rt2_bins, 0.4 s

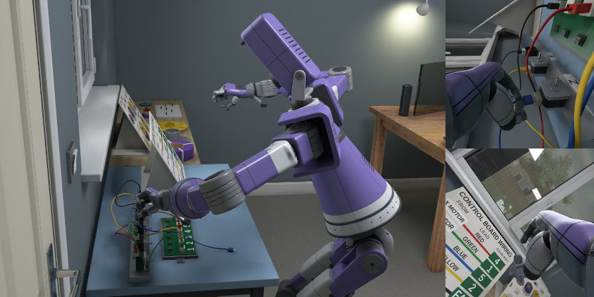R 467 -424 335, 71 -7 -70, 65 44 62, 14, tips 17 27 106, 17 67 108, 7 43 74, -10 40 66. L 600 175 101, 81 17 -57, -31 93 -17, 0, tips 17 -36 107, 19 -53 108, 7 -43 74, -10 -40 66. Base. Camera 0 1576 843, 20 -92 -32, -97 -22 3

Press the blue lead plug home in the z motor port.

0 128 128 128 128 128 128 218 128 128 128 128 128 128 128 128 128 128 128 128 127 128 120 128 128 128 255 128 124 127 129 130 127 128 128 128 128 128 128 128 128 128
